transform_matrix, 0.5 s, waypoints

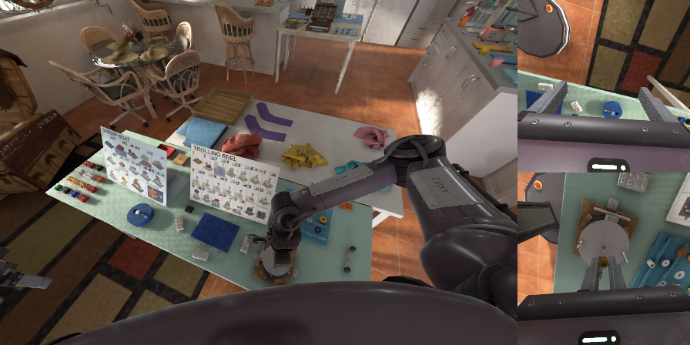R 280 -100 171, 1 -1 -100, 99 -15 1, 13. L 278 534 356, 0 0 -100, 34 94 0, 110. Base. Camera 128 -7 851, 60 -9 -79, -15 -99 0
right matrix: 0.146 0.989 0.009 0.280 0.989 -0.146 -0.006 -0.100 -0.005 0.010 -1.000 0.171; gripper: 0.013
left matrix: -0.941 0.339 0.000 0.278 0.339 0.941 -0.001 0.534 0.000 -0.001 -1.000 0.356; gripper: 0.110
base: 0.000 0.000 0.000

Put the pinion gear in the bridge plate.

right matrix: 0.147 0.989 0.010 0.280 0.989 -0.147 -0.002 -0.101 -0.001 0.011 -1.000 0.164; gripper: 0.009
left matrix: -0.940 0.342 0.000 0.278 0.342 0.940 0.000 0.534 0.000 0.000 -1.000 0.356
